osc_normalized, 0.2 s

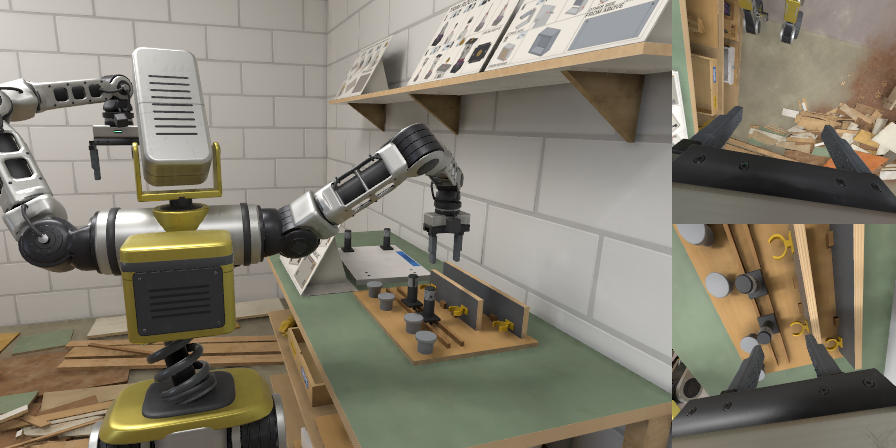R 160 -644 1031, 0 -1 -100, -3 -100 1, 58. L 373 153 1246, 0 0 -100, 0 100 0, 110. Base. Camera -828 -59 1371, 94 -27 -22, -27 -96 1

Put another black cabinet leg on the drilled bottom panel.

[-0.062, 0.193, -0.083, -0.004, -0.001, 0.010, -0.06, 0.000, 0.000, 0.000, 0.000, 0.000, 0.000, -1.00, 0.000, 0.000, 0.000]
